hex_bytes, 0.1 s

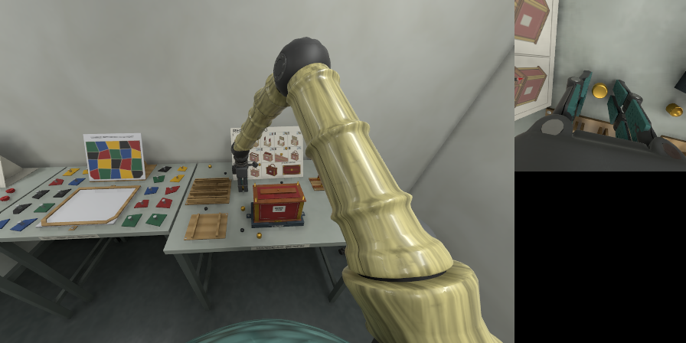R -77 623 709, 1 100 1, 6 1 -100, 40. Base. Camera 648, 0 59 80, 100 0 0

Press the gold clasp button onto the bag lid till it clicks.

8027FD7FA7FF80081CFFF800800800
